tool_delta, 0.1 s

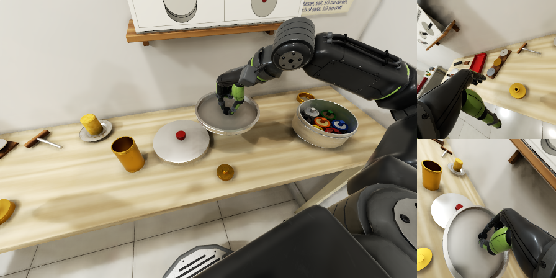R 53 304 384, -4 100 3, -73 -5 68, 7, tips 16 31 124, 16 60 126, 7 45 63, -10 42 56, -22 42 51. L -540 257 63, -2 100 2, 80 3 -60, 96, tips 15 12 123, 21 -106 124, 4 -106 125, -13 -107 122, -28 -104 102. Base. Camera 452, 0 75 66, 100 0 0

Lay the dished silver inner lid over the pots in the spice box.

R451473500501499504493t502520493i503480492m500499500r500500500l501499500 L500500500 B500500500
